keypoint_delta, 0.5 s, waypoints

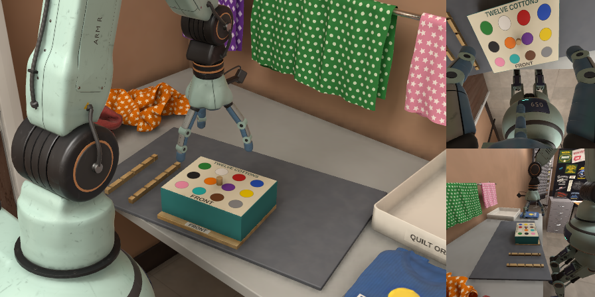R -27 616 1092, 1 100 2, 26 2 -97, 142, tips 0 -79 147, 69 40 147, -69 40 147. Base. Camera 1603, 0 50 86, 100 0 0

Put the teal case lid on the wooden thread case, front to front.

R495490492498498500499500501t500496499i502501499m498501499 B500500500
